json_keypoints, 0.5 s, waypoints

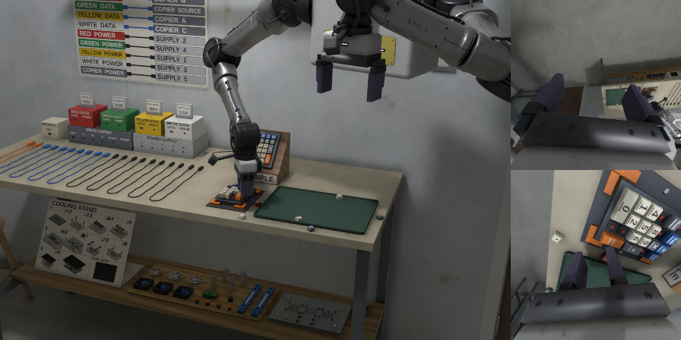R 130 -337 68, 0 0 -100, -63 -77 0, 33. L 523 225 538, 0 0 -100, 0 -100 0, 94. Base. Camera 1516 783 800, -74 -58 -35, -62 79 1
{"right": {"points": [129.9, -336.4, 188.1, 146.5, -316.6, 68.0, 113.0, -357.4, 68.2]}, "left": {"points": [523.5, 225.3, 657.6, 523.5, 168.4, 537.6, 523.4, 282.4, 537.6]}, "base": [0.0, 0.0, 0.000]}

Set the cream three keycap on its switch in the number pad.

{"right": {"points": [104.2, -191.2, 183.1, 99.0, -165.7, 63.0, 110.0, -217.3, 63.2]}, "left": {"points": [523.3, 225.5, 657.4, 523.3, 168.5, 537.4, 523.3, 282.5, 537.4]}}
